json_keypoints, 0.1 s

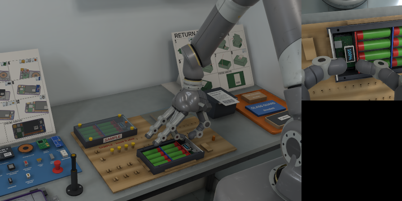R 516 -39 60, -17 11 -98, 12 99 9, 13, tips 0 -20 158, 30 125 157, 0 17 160, -30 125 157. Camera -261 594 720, 75 -47 -47, -49 -87 7
{"arm": {"points": [537.0, -52.1, 177.1, 514.3, -55.8, 58.2, 518.1, -23.1, 61.1], "thumb": [0.0, -19.7, 157.5], "index": [30.3, 125.1, 156.6], "middle": [0.0, 16.8, 160.0], "ring": [-30.3, 124.6, 156.9]}}

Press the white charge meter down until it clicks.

{"arm": {"points": [526.6, -53.3, 178.9, 507.5, -53.9, 59.3, 522.0, -24.5, 61.4], "thumb": [0.0, -20.2, 157.6], "index": [30.3, 124.2, 156.8], "middle": [0.0, 16.6, 160.1], "ring": [-30.3, 124.2, 157.8]}}
